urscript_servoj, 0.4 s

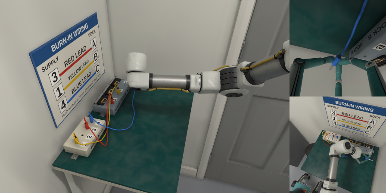R joints 26 34 -25 78 -4 -89 21, 610 -588 69, 20 -66 -72, 96 -3 29, 7, tips 0 -15 199, 4 6 197, -5 6 197. Torso joints 445. Base. Camera 319 288 669, 22 -76 -60, -96 -28 0
servoj([0.4547, 0.6002, -0.4420, 1.3678, -0.0642, -1.5475, 0.3737])
rq_move(245)
set_thumb([0.000, -0.015, 0.199])
set_index([0.004, 0.006, 0.197])
set_middle([-0.005, 0.006, 0.197])
set_torso([0.445])
set_base([0.000, 0.000, 0.0000])

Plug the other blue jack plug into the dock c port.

servoj([0.2015, 0.5584, -0.1011, 1.6501, -0.0859, -1.2886, 0.8431])
rq_move(243)
set_thumb([0.000, 0.004, 0.192])
set_index([-0.011, -0.010, 0.189])
set_middle([0.010, -0.007, 0.189])
set_base([0.000, 0.000, 0.0002])
